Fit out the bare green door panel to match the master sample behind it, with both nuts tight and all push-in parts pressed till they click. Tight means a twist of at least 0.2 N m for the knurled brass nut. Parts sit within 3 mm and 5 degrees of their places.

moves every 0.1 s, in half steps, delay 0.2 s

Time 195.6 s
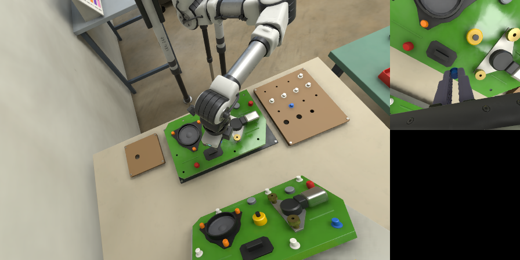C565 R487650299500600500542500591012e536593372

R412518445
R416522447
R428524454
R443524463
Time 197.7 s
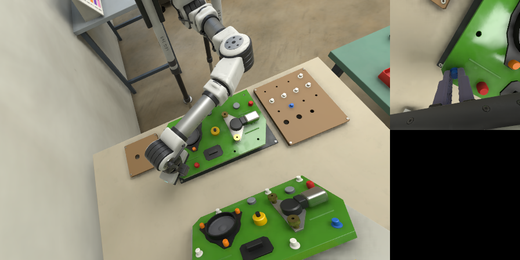C565 R455668281500600499542501591012e511605352

R502500499
R502496499
hold
hold
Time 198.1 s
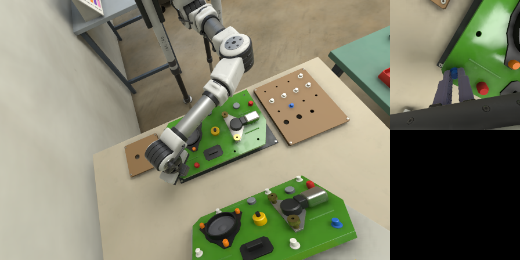C565 R455668281500600500542500591012e511604352

R500500500
hold
hold
hold
R500500500500500500510
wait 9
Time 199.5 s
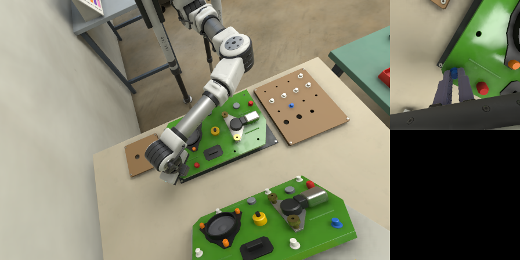C565 R455668281500600500542500591021e511604352

R500492500500500500503
R502474499
R513458506
R537452521
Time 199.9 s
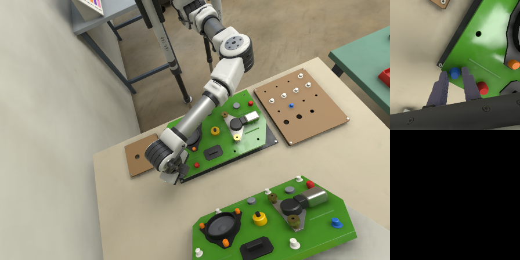C565 R455667281500600500542500591025e511603352

R562458536
R578468547
R587480554
R590488554
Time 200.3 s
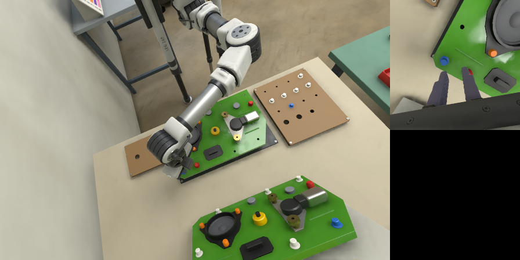C565 R462658285500600499542501591025e518599357

R591492553
R592494555
R591496556
R590500554
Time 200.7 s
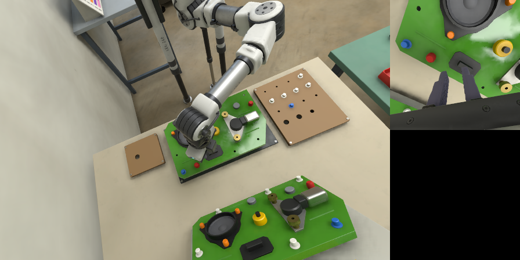C565 R482655296500600499542501591025e535596370

R590502554
R590502554
R590504554
R591506553
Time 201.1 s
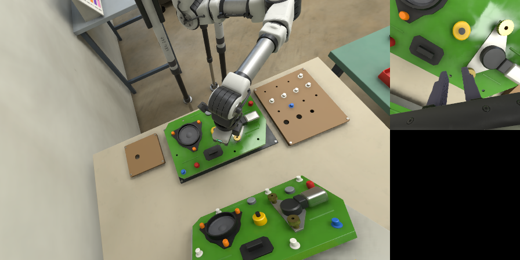C565 R504655309500600499542501591025e551595390

R591508553
R590508554
R590510554
R588512552
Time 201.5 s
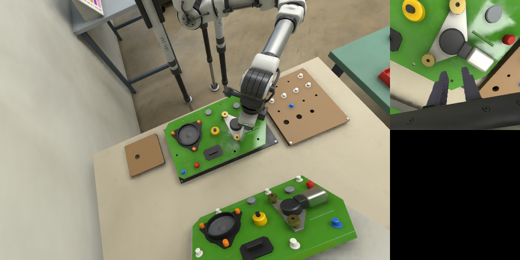C565 R524656321500600499542501591025e559597407

R588516552
R588518552
R588522552
R585526550
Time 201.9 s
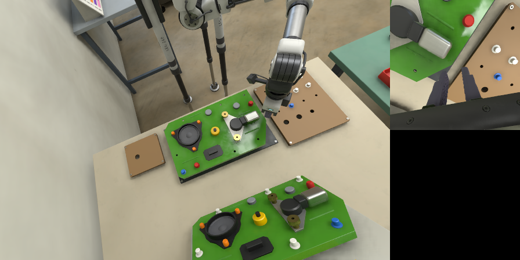C565 R544659332499600500542501591025e563600423

R577532546
R563534535
R545534526
R523530514
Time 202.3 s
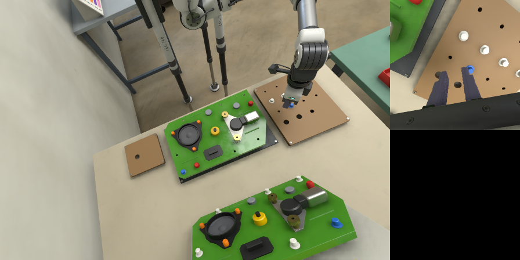C565 R561665343499600500542500591025e564604434

R510520505
R504510502
hold
hold
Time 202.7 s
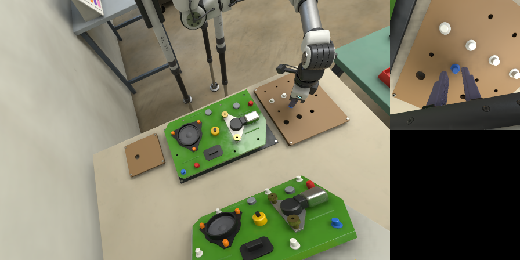C565 R566670345500600500542500591025e564606436

R501512497
R502524496
R501526497
R499520498500500500475
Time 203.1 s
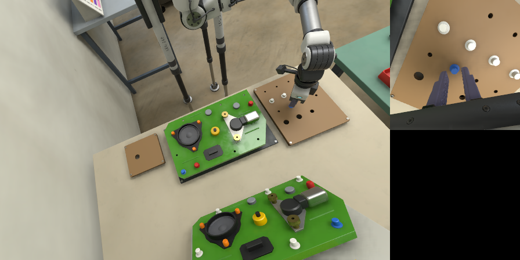C565 R566672345500600500542500591025e565607435

hold
R500504500
hold
hold
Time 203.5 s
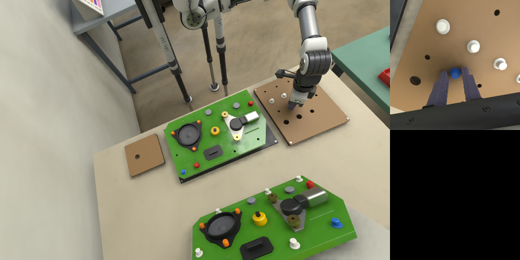C565 R566676345500600500542500591025e565609435

hold
hold
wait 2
R500480500
R496460498
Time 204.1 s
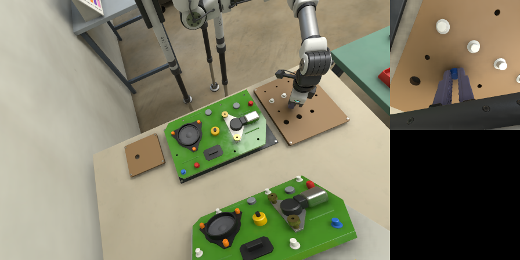C565 R566676345500600500542500591012e565609435

R477448479
R455446455
R438454440
R425464432
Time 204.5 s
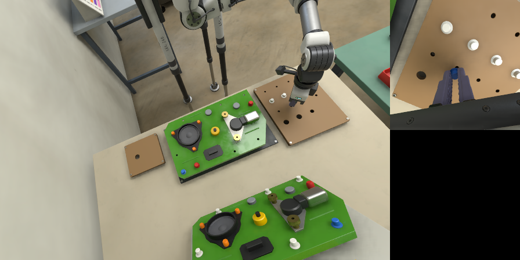C565 R564669343500600500542500591012e564605434

R420472428
R421476425
R421482425
R422488427
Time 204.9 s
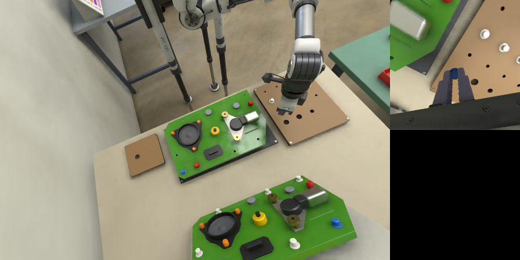C565 R549660329500600500542500591012e562600418

R433496436
R446504449
R465512468
R481516481
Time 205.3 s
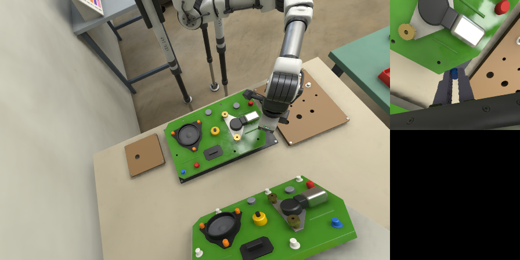C565 R532658314500600501542500591012e557599401

hold
hold
hold
R500500500
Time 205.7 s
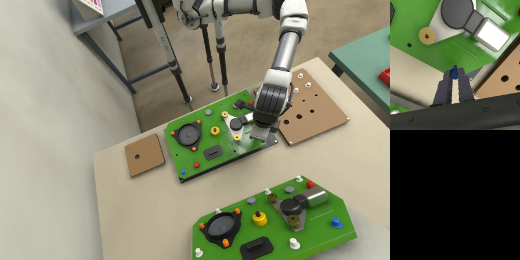C565 R527660309500600500542500591012e554600395

R500502500
R502514499
R503524498
R503528498
R502526499
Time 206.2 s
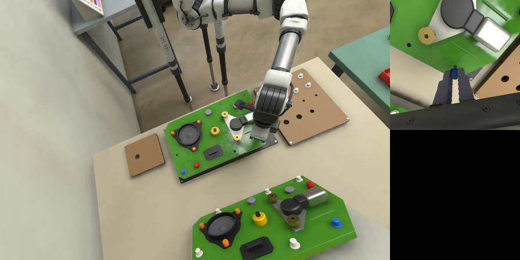C565 R527661309500600500542500591012e555601395

R500526500
R500526500
R500524500
R500524500
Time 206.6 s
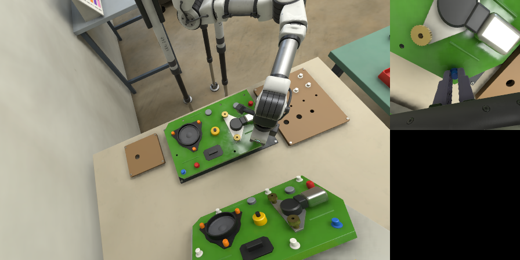C565 R528667309500600500542500591012e555604395

R500526500
R502524499
R502512499
R502500499
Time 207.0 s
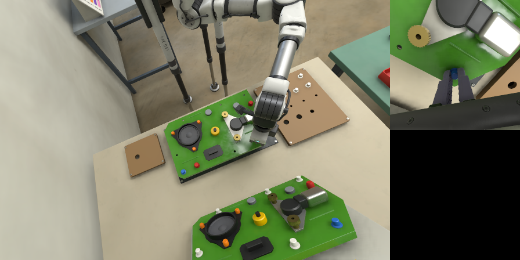C565 R528668309500600499542501591012e555604395

R500498500
hold
hold
R502498499500500500510
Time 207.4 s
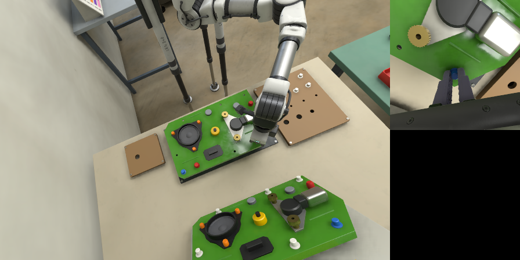C565 R528668309500600500542500591012e555604395

hold
hold
hold
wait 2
R498488501500500500503
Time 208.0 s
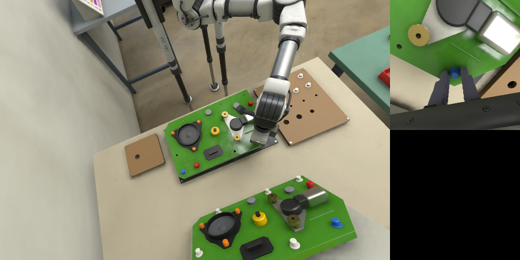C565 R528668308500600500542500591022e555604395

R498470501
R509458518
R524454549
R534462575
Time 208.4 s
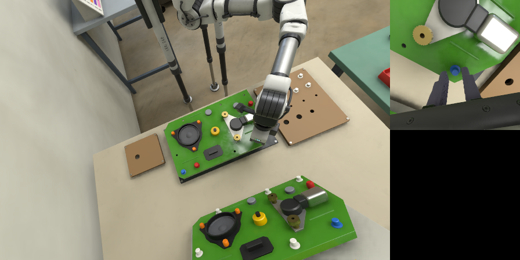C565 R528664309500600500542500591025e555603395

R541476593
R545492599
R546506601
R544518598
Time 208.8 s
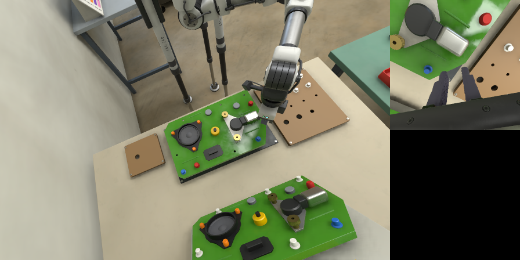C565 R537657328500600500542500591025e561598416

R543530593
R538540580
R526548559
R516546535
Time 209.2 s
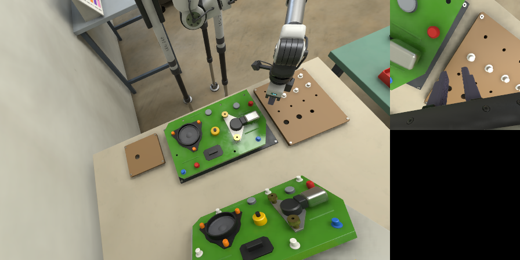C565 R547663348500600500542500591025e563601437

R506536517
R503522505
hold
hold
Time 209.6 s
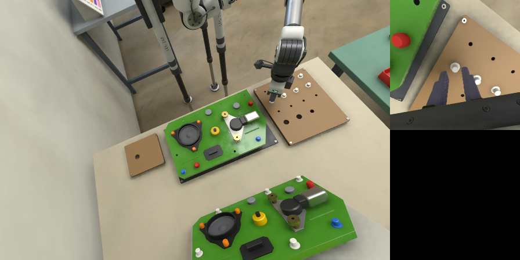C565 R549670353500600500542500591025e564604442

hold
R500512500
R499524498
R499526498
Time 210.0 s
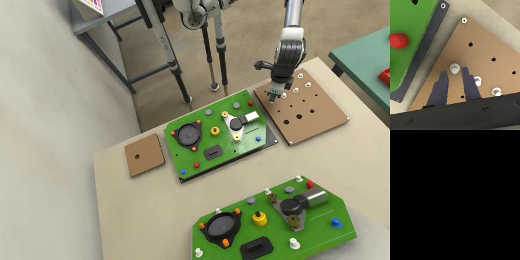C565 R549671353500600500542500591025e564605442

R500520500500500500475
R502510499
R500504500
R500502500
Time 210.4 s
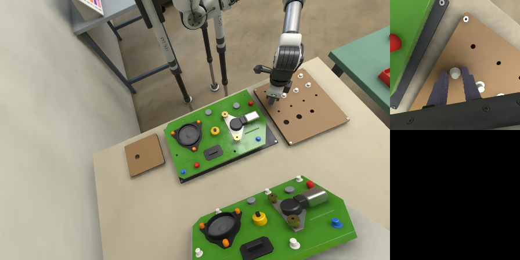C565 R549676353500600500542500591024e564607442

hold
hold
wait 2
R500484500
R497462499
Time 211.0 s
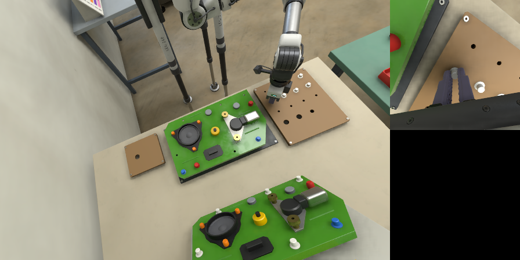C565 R549676353500600500542500591012e564607442

R488438493
R474424486
R448428471
R427442461
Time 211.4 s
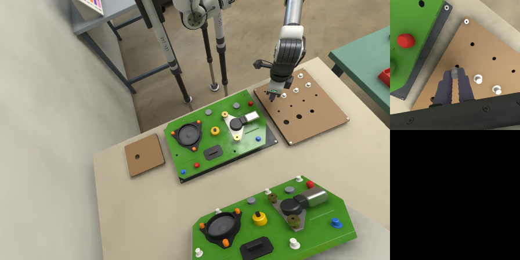C565 R547666352500600500542500591012e564603441

R418458453
R413468449
R410478449
R407484448
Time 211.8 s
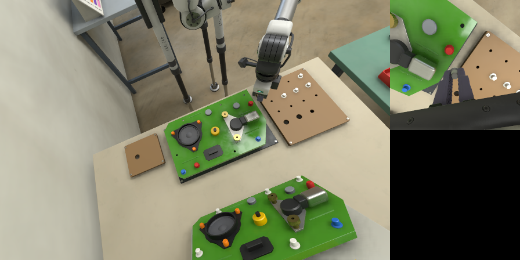C565 R529653342500600500542500591011e562594426

R407488448
R407490448
R407494448
R407498448
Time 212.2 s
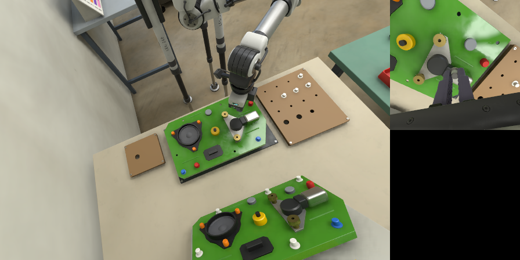C565 R511651332500600500542500591011e558591412

R407500448
R406502446
R406506446
R409508447
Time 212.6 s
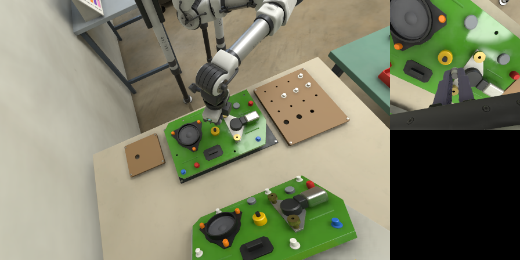C565 R488650319500600500542500591011e547590388

R409510447
R407512448
R410516449
R414520451
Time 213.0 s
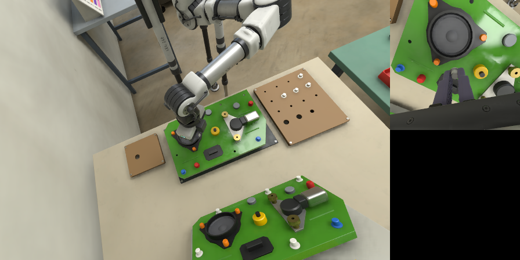C565 R467653308500600500542500591011e533591370

R425522458
R441524467
R463522479
R481518489
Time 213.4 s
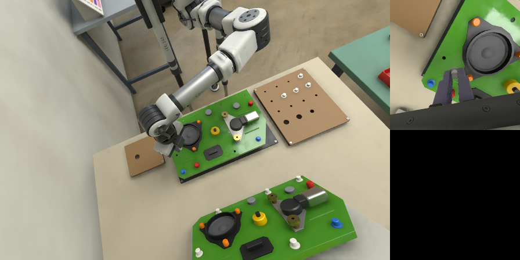C565 R451657299500600500542500591011e519594359

R494510494
hold
hold
hold
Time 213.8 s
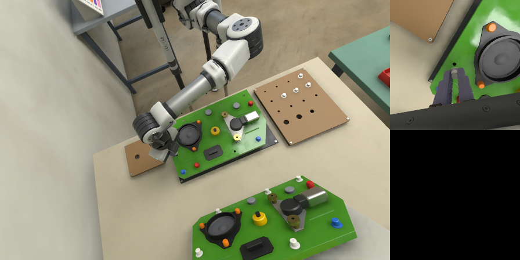C565 R448660297500600500542500591011e516596357

R498514501
R496526500
R497530499
R500526500
R501526502
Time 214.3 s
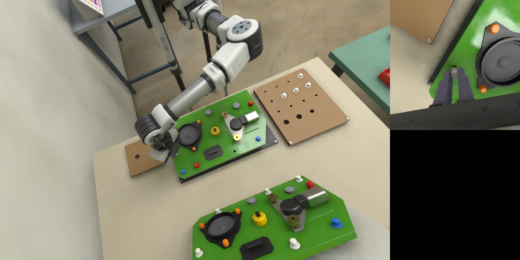C565 R447663297500600500542500591011e516597356

R500526500
R502526499
R502526499
R502528499
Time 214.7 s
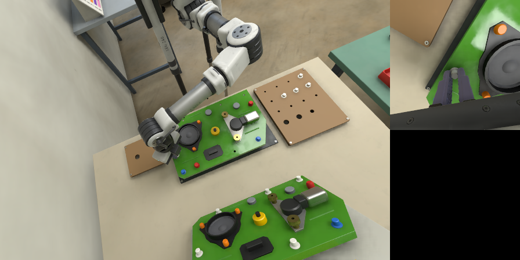C565 R447668298500600499542501591012e516600356

R503526501
R503512501
R503500501
R503496501
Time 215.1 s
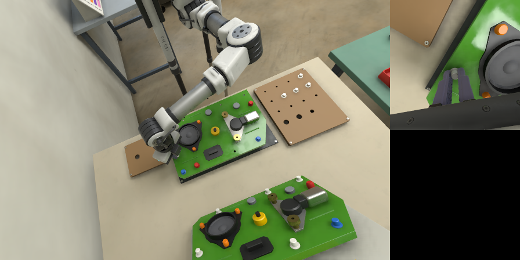C565 R447668298499600499542501591012e516600356

hold
hold
R500500500500500500500
hold
hold
hold
R501500502500500500510
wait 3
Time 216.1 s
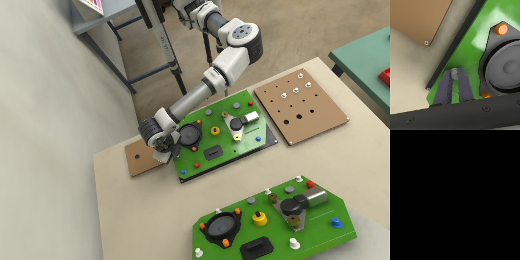C565 R447668298500600499542501591012e517600356

hold
hold
R499492498500500500503
R502474499
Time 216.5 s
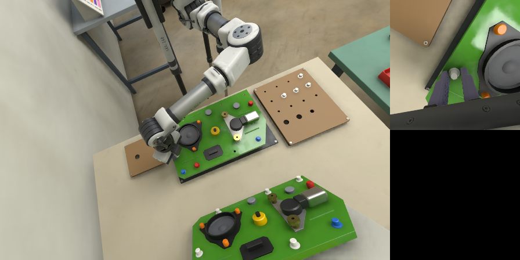C565 R448668298500600499542501591022e517600356

R512458504502500499500
R538454518
R562458534
R581468545
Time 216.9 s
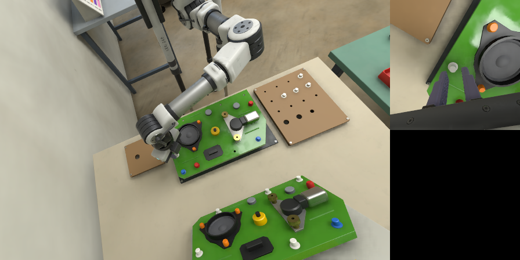C565 R451661299500600500542500591025e519596358

R589480550
R590488551
R592492550
R592494550
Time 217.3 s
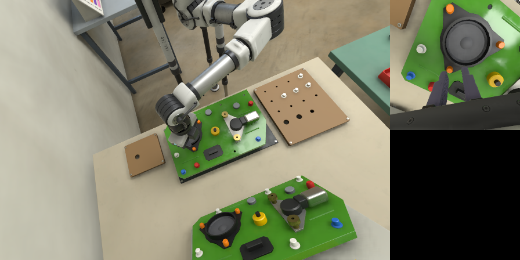C565 R467656308500600500542500591025e531593368

R592498550
R592500550
R592502550
R592502550
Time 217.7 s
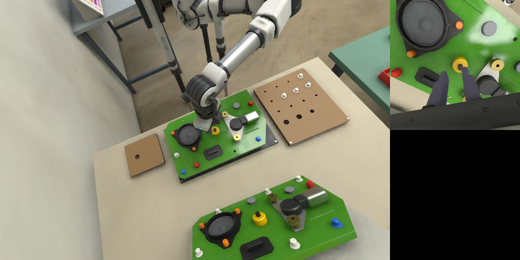C565 R490655320500600500542500591025e549592389

R594504549
R592506550
R592508550
R592508550
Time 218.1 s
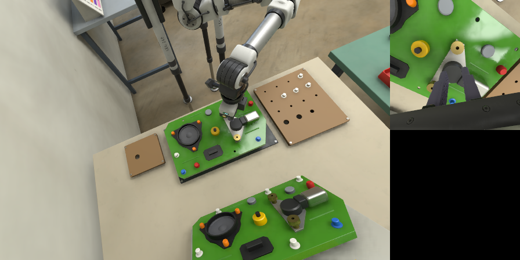C565 R508655330500600500542500591025e556593403

R591510549
R591512549
R591516549
R591518549
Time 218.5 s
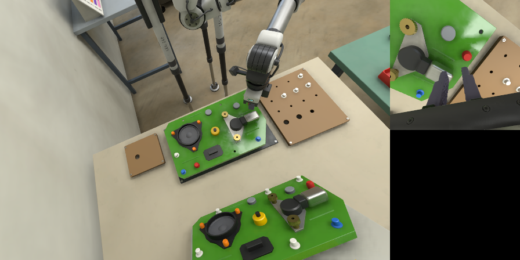C565 R528657340500600500542500591025e562596422

R591522549
R589526545
R579530542
R562534534
